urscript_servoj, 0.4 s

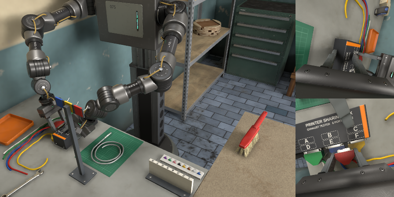R joints 88 12 -121 69 -46 16 66, 607 -102 50, 2 26 -97, 100 -7 0, 54. L joints 63 15 -79 64 -43 -1 -54, 640 -4 54, 23 -65 -72, -7 -75 66, 50. Torso joints 819. Base. Camera 1272 729 839, -74 -39 -56, -45 89 -2
servoj([1.5314, 0.2134, -2.1119, 1.1964, -0.7983, 0.2745, 1.1584]) # right
rq_move(130) # right
servoj([1.1060, 0.2677, -1.3733, 1.1121, -0.7580, -0.0129, -0.9377]) # left
rq_move(140) # left
set_torso([0.819])
set_base([0.000, 0.000, 0.0000])

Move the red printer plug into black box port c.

servoj([1.4992, 0.0929, -2.1661, 0.8775, -0.8060, 0.4597, 1.0524]) # right
rq_move(163) # right
servoj([1.1020, 0.2220, -1.4057, 1.0371, -0.7660, -0.0243, -0.9492]) # left
rq_move(153) # left
set_torso([0.817])
set_base([0.000, 0.000, 0.0002])
